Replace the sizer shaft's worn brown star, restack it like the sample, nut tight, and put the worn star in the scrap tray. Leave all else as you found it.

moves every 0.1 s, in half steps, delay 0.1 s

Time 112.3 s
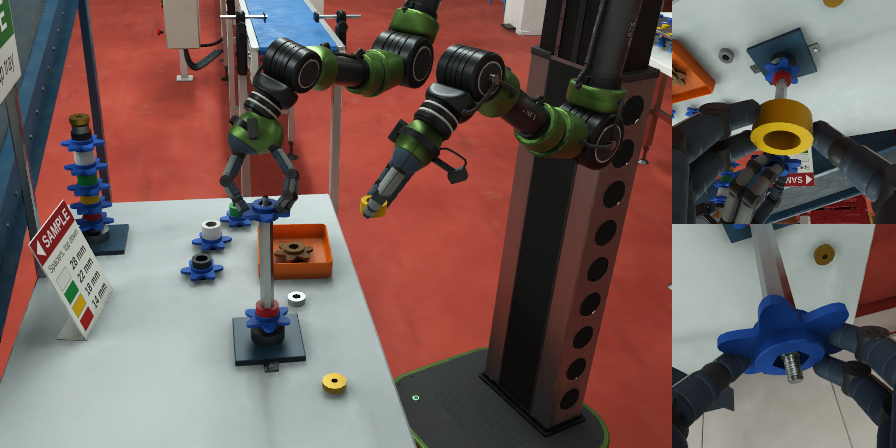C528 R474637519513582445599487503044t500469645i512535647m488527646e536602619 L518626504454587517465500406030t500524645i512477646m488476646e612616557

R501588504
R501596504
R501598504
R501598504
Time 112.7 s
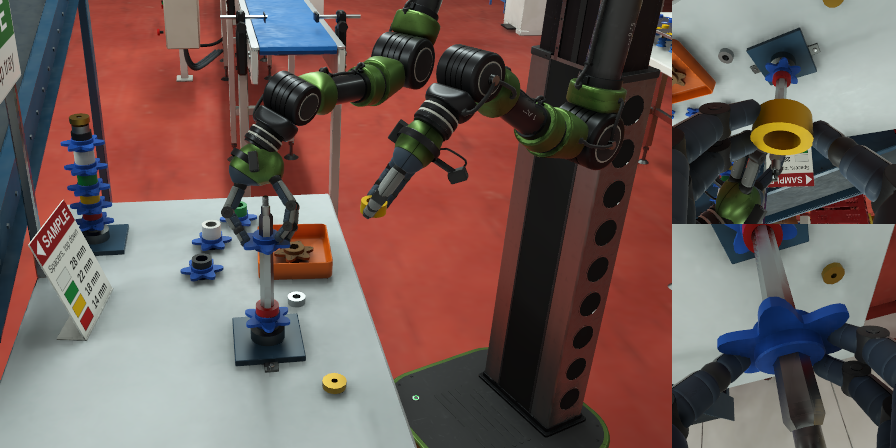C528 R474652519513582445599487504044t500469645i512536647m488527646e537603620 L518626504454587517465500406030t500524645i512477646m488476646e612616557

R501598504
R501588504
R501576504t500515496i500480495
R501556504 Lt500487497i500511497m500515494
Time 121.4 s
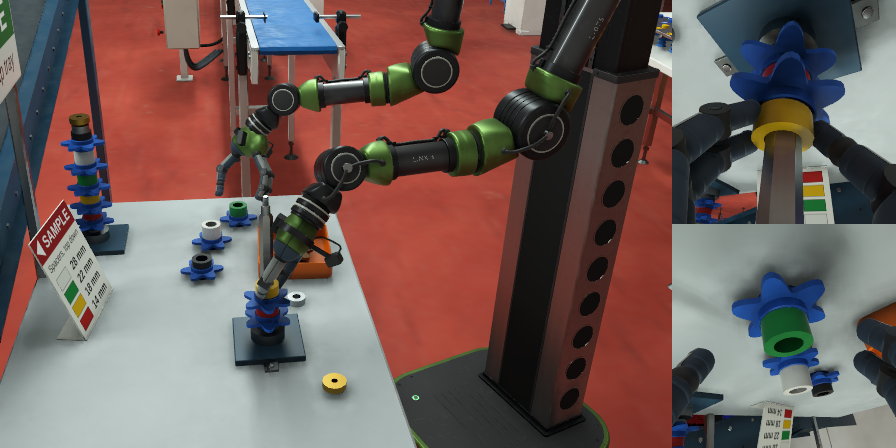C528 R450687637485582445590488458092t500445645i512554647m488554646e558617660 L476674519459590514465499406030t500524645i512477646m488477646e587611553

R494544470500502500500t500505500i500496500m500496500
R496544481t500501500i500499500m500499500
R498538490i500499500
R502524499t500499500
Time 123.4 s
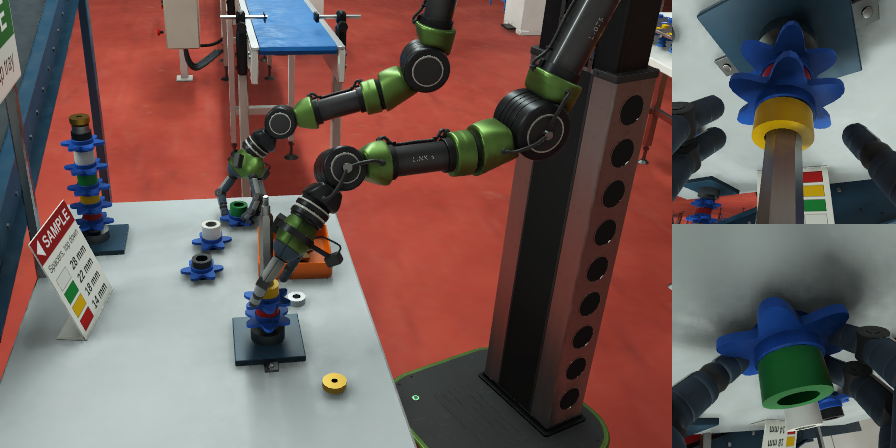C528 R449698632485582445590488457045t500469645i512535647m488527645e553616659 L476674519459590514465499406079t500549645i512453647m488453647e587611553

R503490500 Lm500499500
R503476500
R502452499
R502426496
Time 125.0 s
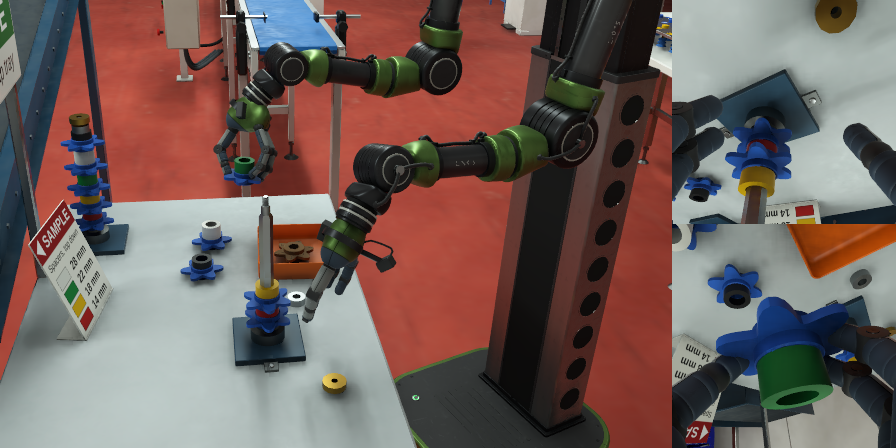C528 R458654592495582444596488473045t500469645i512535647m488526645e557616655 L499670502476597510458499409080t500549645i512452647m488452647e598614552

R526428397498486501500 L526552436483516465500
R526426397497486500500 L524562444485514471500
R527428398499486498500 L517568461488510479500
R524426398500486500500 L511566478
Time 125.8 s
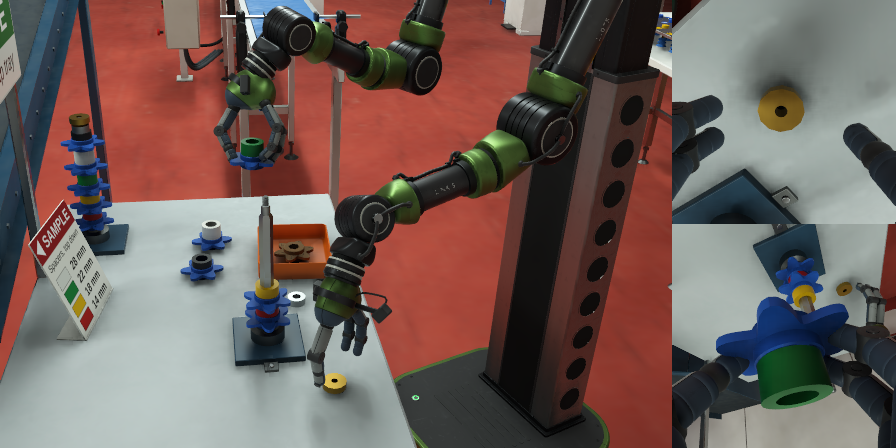C528 R466629555504583444599488490045t500469645i512535647m488526645e543612640 L505689488500600500448500415080t500549645i512452647m488452647e587609544

R528462386498486501500
R529478380500486500500
R527490388500486500500
R524498405500490500500
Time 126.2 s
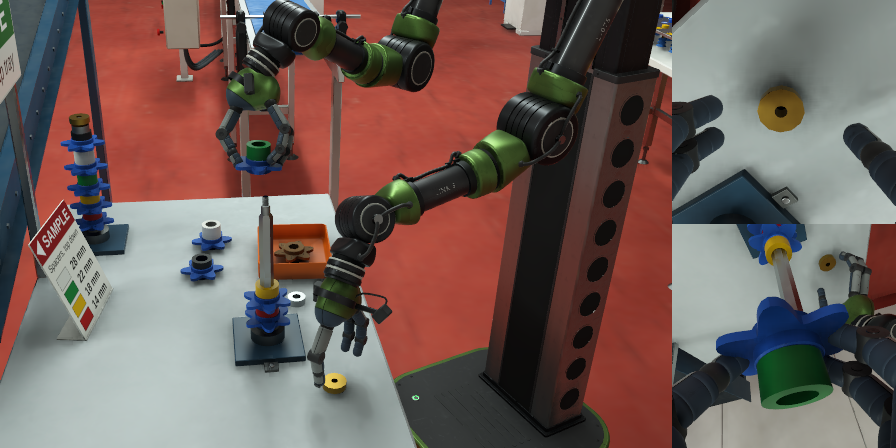C528 R471623534509582444599488498045t500469645i512535647m488526645e538607628 L505689488500600500448500415080t500549645i512452647m488452647e587609544

R519502426498492501500
R514502444
R511502463
hold
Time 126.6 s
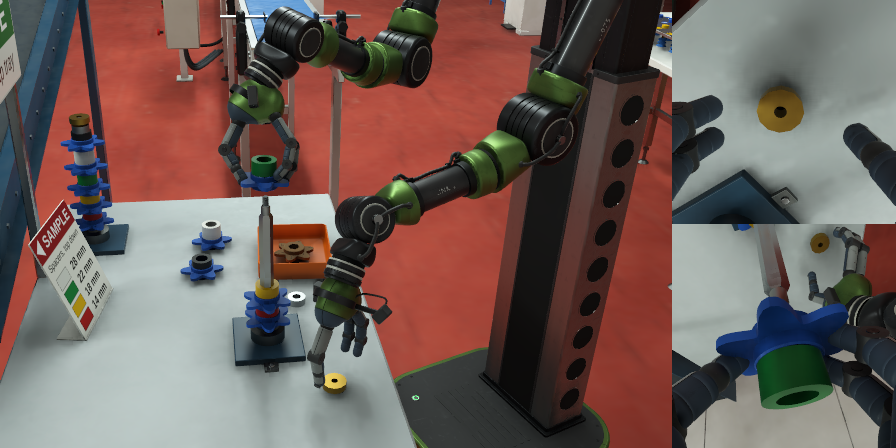C528 R474624521511582444599488503045t500469645i512535647m488526645e535602619 L505689488500600500448500415080t500549645i512452647m488452647e587609544

R504498495
hold
R501498502
hold
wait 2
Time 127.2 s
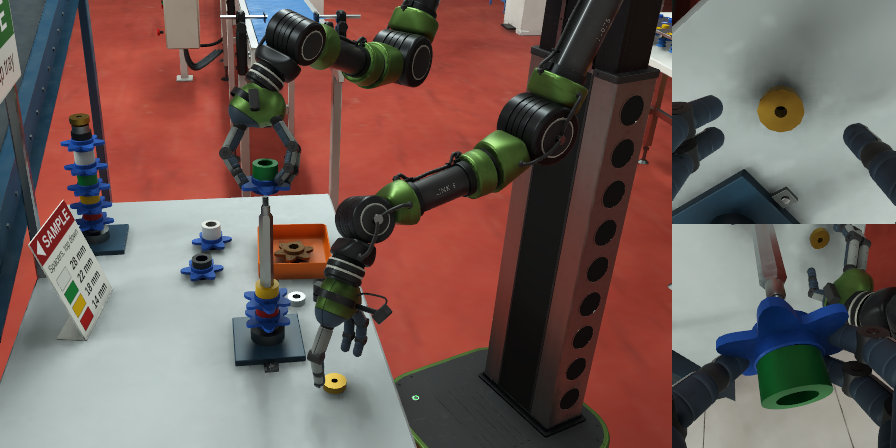C528 R474624519511582444599488503045t500469645i512535647m488526645e535601617 L505689488500600500448500415080t500549645i512452647m488452647e587609544

R502498506 L500496503
hold
hold
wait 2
R500502503504498499500
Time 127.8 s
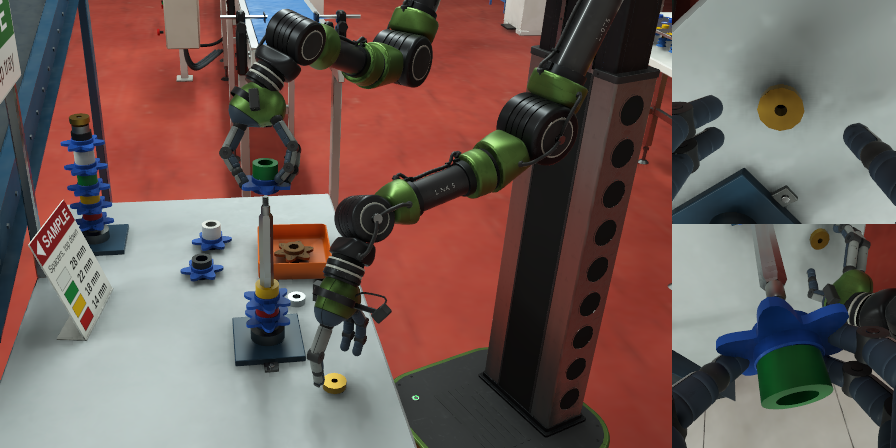C528 R474624519511582444599488503045t500469645i512535647m488526645e535601618 L505689488500600500448500415080t500549645i512452647m488452647e587609544

R499508506508496497500
R499520506
R501534504
R502542503
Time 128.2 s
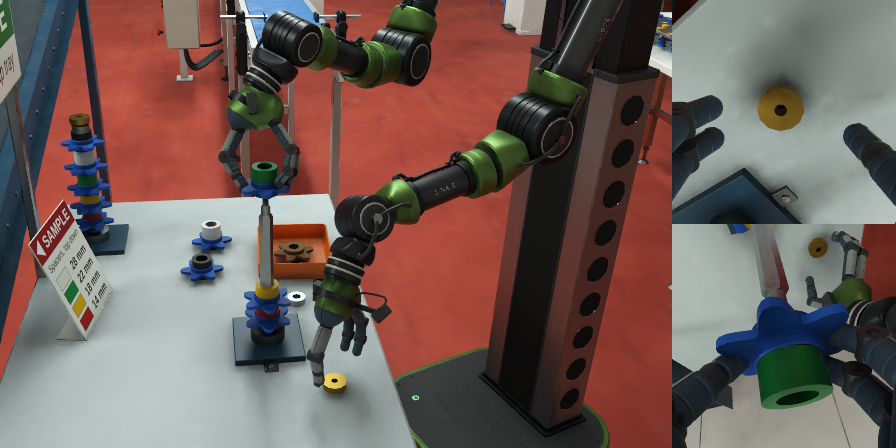C528 R474627520513584447599487504045t500469645i512535647m488526645e534600617 L505689488500600500448500415080t500549645i512452647m488452647e587609544

R502546503
R501546502
R501546502
R501544502
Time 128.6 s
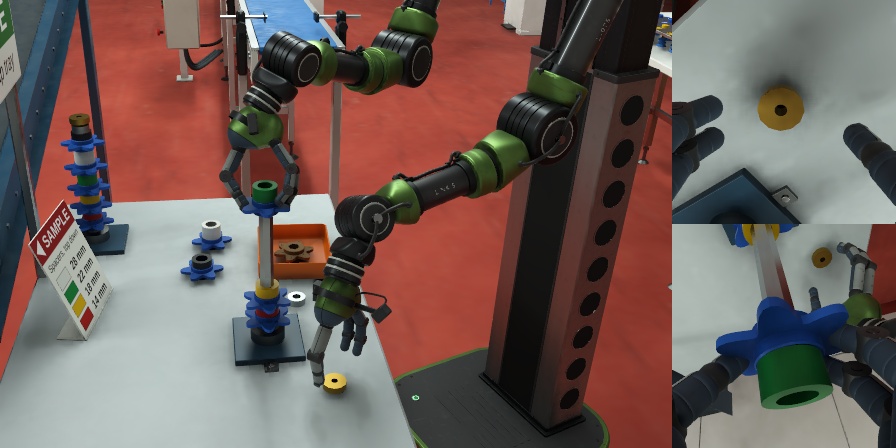C528 R474636519513584447599487504045t500469645i512535647m488526645e536602618 L505688488500600500448500415080t500549645i512452647m488452647e587609544

R502548506
R500556507
R500568507
R500584507
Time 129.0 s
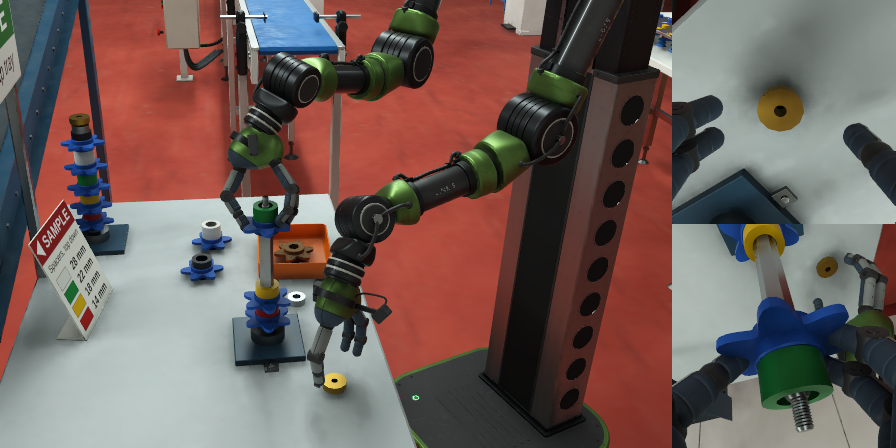C528 R474646519514584447599487504045t500469645i512535647m488526645e536602619 L505689488500600500448500415080t500549645i512452647m488452647e587609544

R502594506
R502592506t500514497i500480495m500492499
R500582507
R500562507
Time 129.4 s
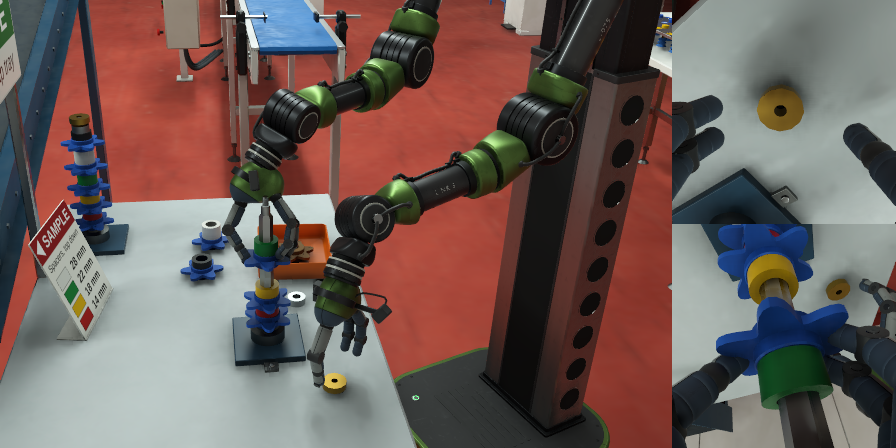C528 R474660519514584447599487504045t500469645i512535646m488526645e536602619 L505689488500600500448500415080t500549645i512452647m488452647e587609544

R500544507
R500524507
hold
R500502507
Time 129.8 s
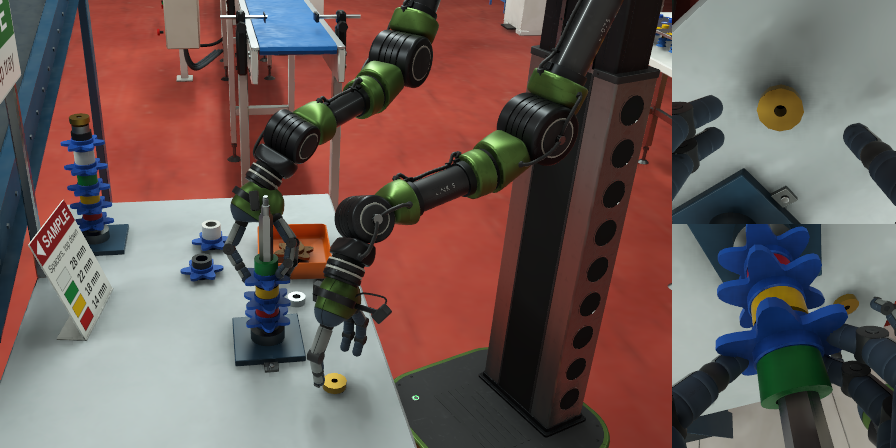C528 R474667519514584447599487504045t500468645i512535646m488526645e535601618 L505689488500600500448500415080t500549645i512452647m488452647e587609544

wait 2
R501502504
hold
R501502504
hold
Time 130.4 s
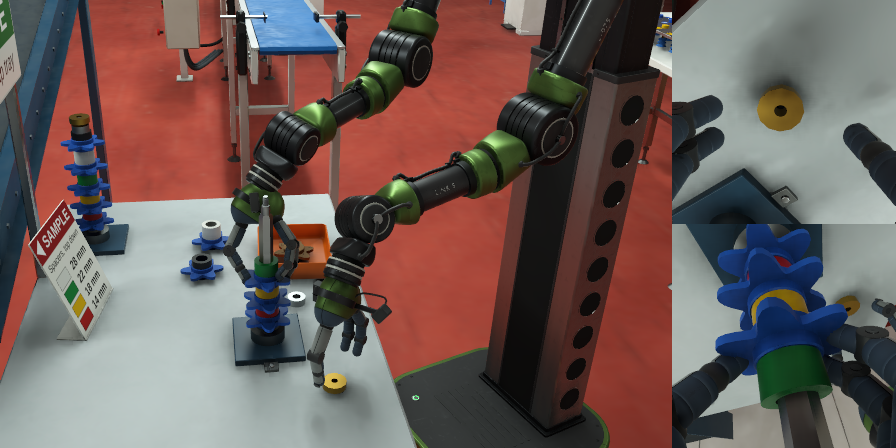C528 R474668519513584447599487504045t500468645i512535646m488526645e535601618 L505689488500600500448500415080t500549645i512452647m488452647e587609544

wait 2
Rt500508499i500490499m500496500
Rt500501500i500500501m500499500
Rt500499500i500501500m500502500
Rt500497500i500502500m500503500
Rt500496500i500503499m500504500
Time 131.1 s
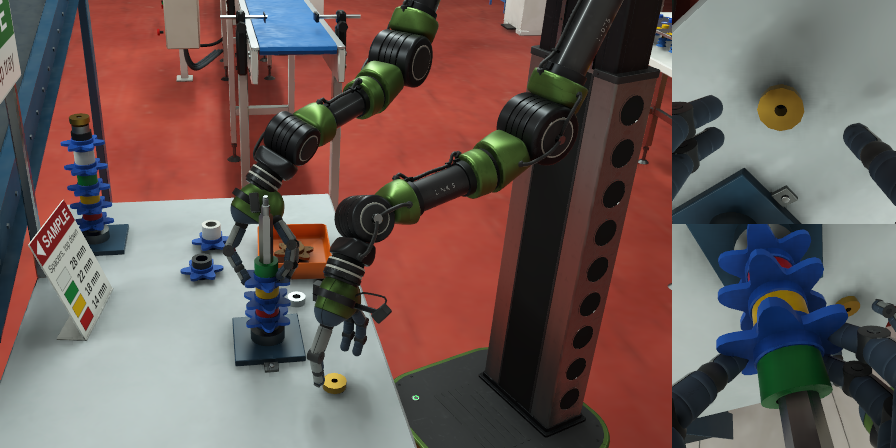C528 R474668519513584447599487504048t500467645i512537647m488528646e535601618 L505689488500600500448500415080t500549645i512452647m488452647e587609544

Rt500492500i500507499m500512500
Rt500483500i500516499m500524500
Rt500481500i500518500m500532499
Rt500486500i500511500m500520500
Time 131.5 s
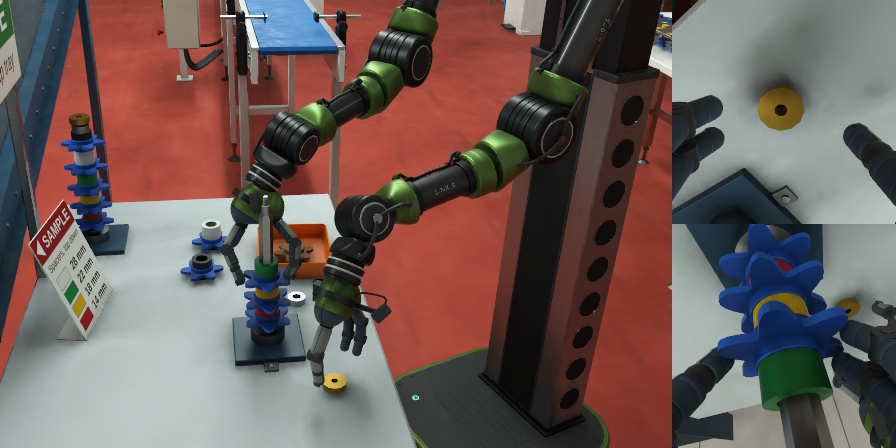C528 R474668520513584447599487504075t500454645i512548646m488545646e535601618 L505689488500600500448500415080t500549645i512452647m488452647e587609544

Rm500506500
Rm500497501
hold
R502486503
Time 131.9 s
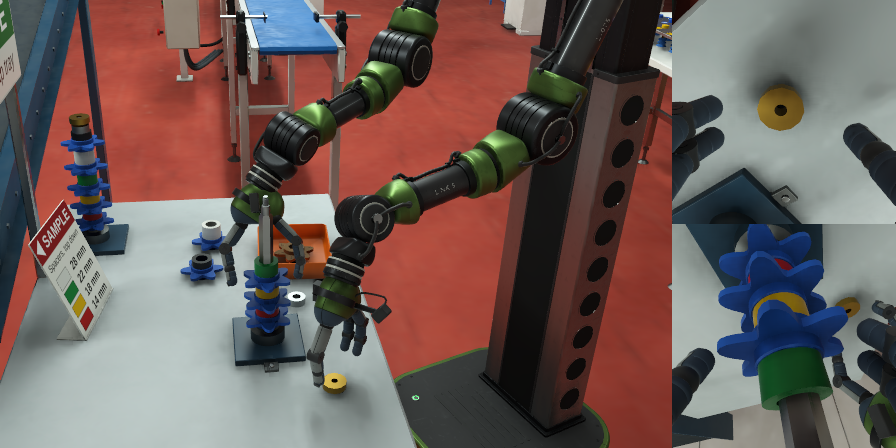C528 R474668520513584447599487504095t500444645i512555646m488556647e535601618 L505689488500600500448500415080t500549645i512452647m488452647e587609544

R501468504
R499454523
R493454553
R487466587
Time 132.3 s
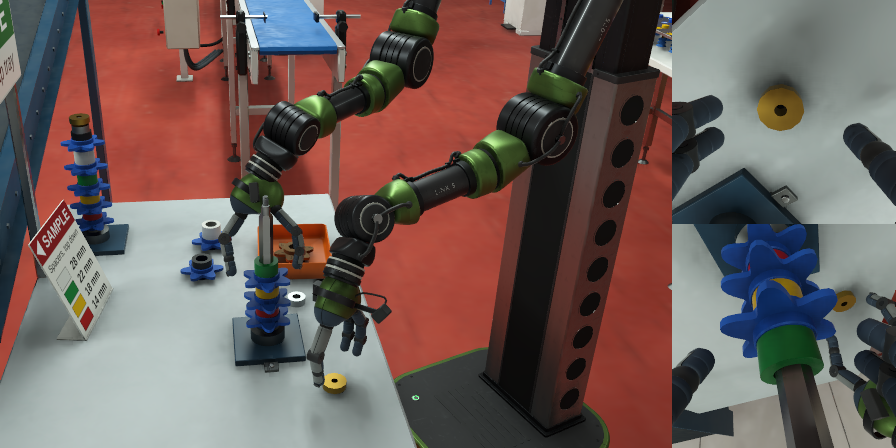C528 R474663521513584447599487504094t500444645i512555646m488555647e536602619 L505689488500600500448500415080t500549645i512452647m488452647e587609544

R480476611
R472490624500504500500
R464504627500512500500
R458516625500518500500
